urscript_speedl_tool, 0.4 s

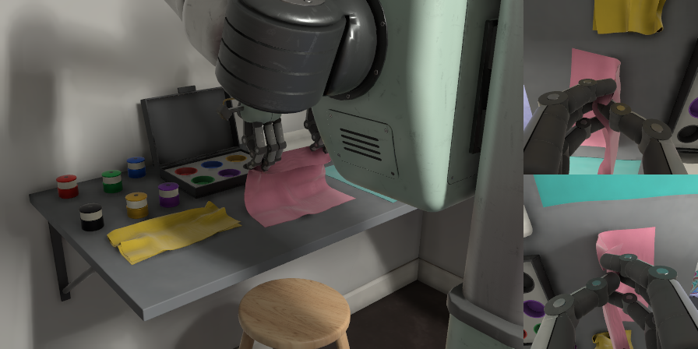R 127 365 1155, 0 100 0, 60 0 -80, 0, tips 0 1 141, 23 -1 142, 0 16 148, -23 0 143. L -10 366 1050, 1 100 0, -60 1 80, 0, tips 0 -4 141, 23 -4 142, 0 -20 147, -23 -9 144. Base. Camera 479, 0 35 94, 100 1 0

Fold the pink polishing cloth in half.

speedl(in_tool([-0.001, -0.046, 0.051, 0.00, 0.00, 0.00]), a=5) # right
rq_move(255) # right
set_thumb([0.000, 0.000, 0.000]) # right
set_index([0.000, 0.000, 0.000]) # right
set_middle([0.000, 0.000, 0.000]) # right
set_ring([0.000, 0.000, 0.000]) # right
speedl(in_tool([0.000, 0.044, 0.050, 0.00, 0.00, 0.00]), a=5) # left
rq_move(255) # left
set_thumb([0.000, 0.000, 0.000]) # left
set_index([0.000, 0.000, 0.000]) # left
set_middle([0.000, 0.000, 0.000]) # left
set_ring([0.000, 0.000, 0.000]) # left
set_base([0.000, 0.000, 0.000])
